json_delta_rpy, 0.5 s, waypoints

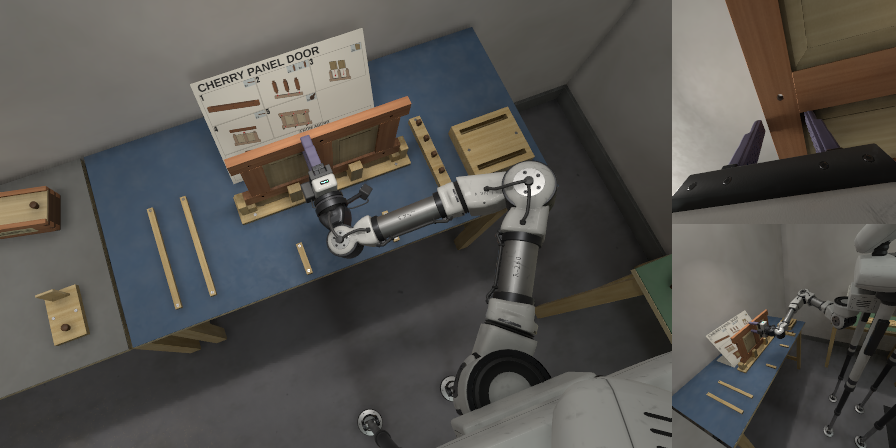R 814 129 268, 100 2 0, 0 0 -100, 56. Base. Camera 371 227 1228, 26 -10 -96, -35 -94 0

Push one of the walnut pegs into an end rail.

{"arm": {"position": {"x": -35.6, "y": -6.4, "z": -4.8}, "rotation": {"roll": 0.2, "pitch": 2.0, "yaw": 0.0}, "grip": 0.28}, "base": {"forward": 0.1, "left": 0.2, "turn_left": 0.0}}
